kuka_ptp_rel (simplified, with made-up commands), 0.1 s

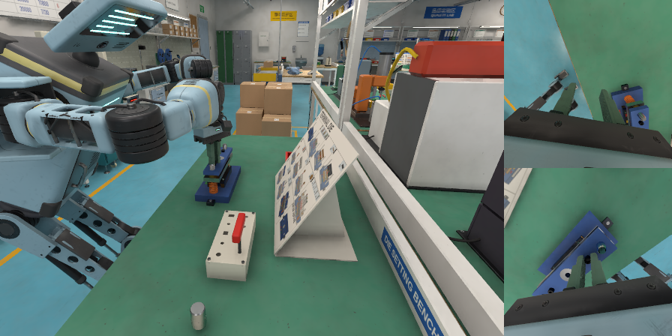R joints 120 35 -85 105 -88 94 118, 495 -136 122, 0 2 -100, -74 -67 -1, 12. L joints 130 44 -89 113 -80 94 115, 463 182 167, 0 -1 -100, 71 -71 1, 45. Torso joints 367. Base. Camera 506 -919 449, 13 90 -42, 99 -14 0

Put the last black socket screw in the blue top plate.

R: PTP_REL {A1 0.56, A2 0.09, A3 -0.60, A4 -0.01, A5 0.56, A6 -0.46, A7 11.84}
R: GRIP(0.0)
L: PTP_REL {A1 0.07, A2 -0.01, A3 0.04, A4 -0.01, A5 0.05, A6 0.05, A7 0.01}
